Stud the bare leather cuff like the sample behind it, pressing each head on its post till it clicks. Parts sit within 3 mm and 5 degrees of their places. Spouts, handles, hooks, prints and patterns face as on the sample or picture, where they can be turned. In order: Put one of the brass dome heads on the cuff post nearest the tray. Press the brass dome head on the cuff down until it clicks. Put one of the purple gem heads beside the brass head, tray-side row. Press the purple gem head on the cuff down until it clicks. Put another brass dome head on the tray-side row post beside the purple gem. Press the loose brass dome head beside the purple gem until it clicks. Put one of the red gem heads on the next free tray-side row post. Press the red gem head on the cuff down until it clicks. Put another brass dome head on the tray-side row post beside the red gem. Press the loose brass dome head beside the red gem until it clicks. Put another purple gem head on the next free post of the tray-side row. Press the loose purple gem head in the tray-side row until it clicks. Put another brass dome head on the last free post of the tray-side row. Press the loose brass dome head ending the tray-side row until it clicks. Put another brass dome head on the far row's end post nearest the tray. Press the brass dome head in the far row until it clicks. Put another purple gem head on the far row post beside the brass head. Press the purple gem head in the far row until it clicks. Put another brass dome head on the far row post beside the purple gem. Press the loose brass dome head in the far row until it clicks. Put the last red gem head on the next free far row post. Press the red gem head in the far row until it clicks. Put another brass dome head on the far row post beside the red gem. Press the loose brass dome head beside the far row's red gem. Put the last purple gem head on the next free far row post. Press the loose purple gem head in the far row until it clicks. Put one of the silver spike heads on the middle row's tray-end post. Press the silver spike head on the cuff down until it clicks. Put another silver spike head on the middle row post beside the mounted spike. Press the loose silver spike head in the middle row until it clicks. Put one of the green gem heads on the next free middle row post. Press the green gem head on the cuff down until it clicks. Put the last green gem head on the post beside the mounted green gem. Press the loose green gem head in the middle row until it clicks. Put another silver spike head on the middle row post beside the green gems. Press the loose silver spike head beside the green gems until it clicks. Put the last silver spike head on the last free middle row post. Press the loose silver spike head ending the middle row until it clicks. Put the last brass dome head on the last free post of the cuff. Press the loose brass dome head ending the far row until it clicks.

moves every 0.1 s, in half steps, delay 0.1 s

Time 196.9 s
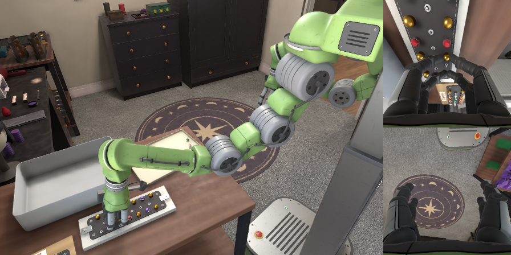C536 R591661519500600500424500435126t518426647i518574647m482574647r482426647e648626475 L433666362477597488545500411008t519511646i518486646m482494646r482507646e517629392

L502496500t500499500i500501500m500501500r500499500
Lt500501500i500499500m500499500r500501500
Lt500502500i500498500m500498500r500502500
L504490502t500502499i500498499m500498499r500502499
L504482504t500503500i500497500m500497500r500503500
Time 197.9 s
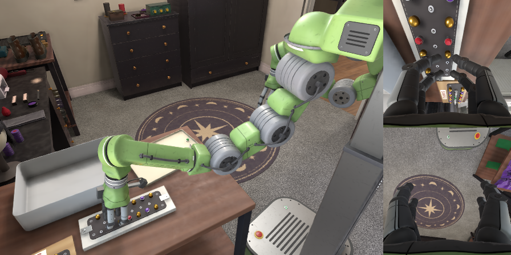C536 R591661519500600500424500435126t518426647i518574647m482574647r482426647e648626475 L434663362477597488545500411019t519517647i518482646m482485646r482515646e517629392

Lt500495500i500504501r500496501
Lt500495500m500504500r500495500
Lt500495500i500505500m500505500r500494500
Lt500495500i500506500m500505500r500494500
Lt500495500i500506500m500505500r500494500
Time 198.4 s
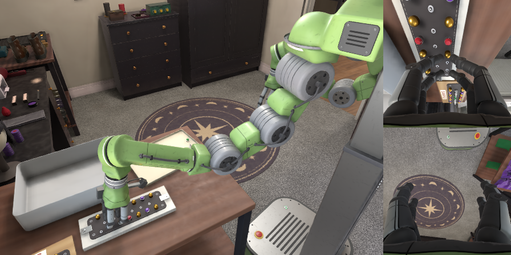C536 R591661519500600500424500435126t518426647i518574647m482574647r482426647e648626475 L434663362477597488545500411009t519511647i518486647m482488647r482511647e517629392

Lt500495500i500506500m500505500r500494500
Lt500496500i500506500m500505500
L502500500t500496498i500506497m500506497r500493497
L502516500t500488494i500517492m500517492r500483491
L502532500t500493497i500510495m500510495r500489495
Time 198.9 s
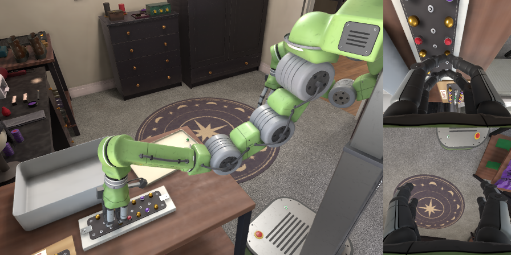C536 R591661519500600500424500435126t518426647i518574647m482574647r482426647e648626475 L434663362477597488545500411000t519506647i518492648m482492647r482506648e517629392

L504548500
L504562500m500509496
L502564502
Lm500510496
Lt501494498i500514495m500511495r500488494
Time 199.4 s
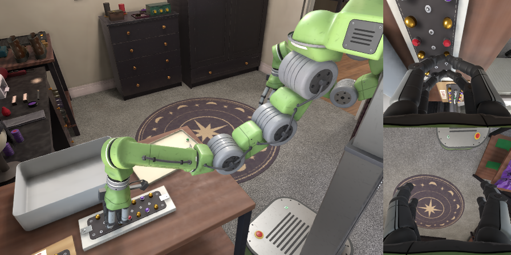C536 R593661519499600500424499435126t518426647i518574647m482574647r482426647e648626475 L434664362475596487545500411000t518504645i518490647m482493646r482505647e517629392

Lt501493498i500515495m500512495r500487494
L500554502i500516494m500513494
L500520502t501498499i500510496m500507496r500493496
L502486504t501507501i500499499m500496499r500505499
L507466513t501514502i500491500m500489500r500513500
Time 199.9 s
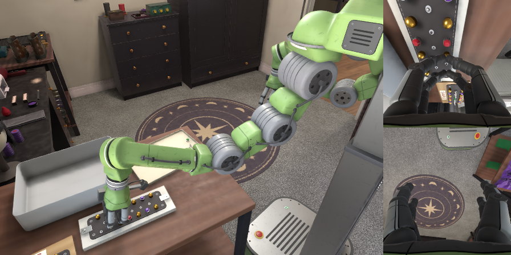C536 R592661519499600500424499435126t518426647i518574647m482574647r482426647e648626475 L434664362477596488545500411000t518505645i518491647m482493646r482505647e517629392

L519456528500500502500t500513502i500489501m500488501r500513501
L542468556t500508501m500491501r500510501
L558486581r500505500
L561498591
L557502593
